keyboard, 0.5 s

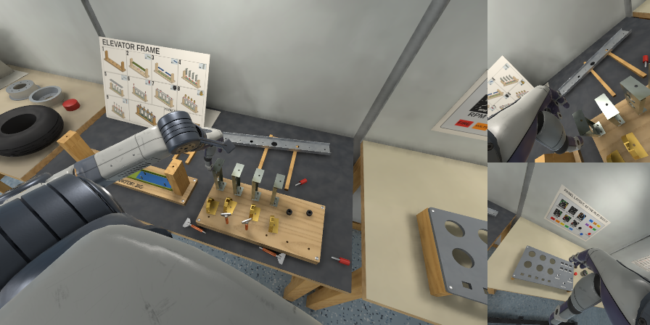R 580 143 -54, 0 100 0, 56 0 83, 96, tips 15 -12 123, 21 106 124, 4 106 125, -13 107 122, -28 104 102. L -87 509 416, 0 100 0, -31 0 -95, 40, tips 15 -9 125, 15 -84 126, 6 -43 74, -10 -40 66, -22 -39 60. Base. Camera 699, 0 79 62, 100 0 0

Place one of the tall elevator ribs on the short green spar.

L> f25 s1
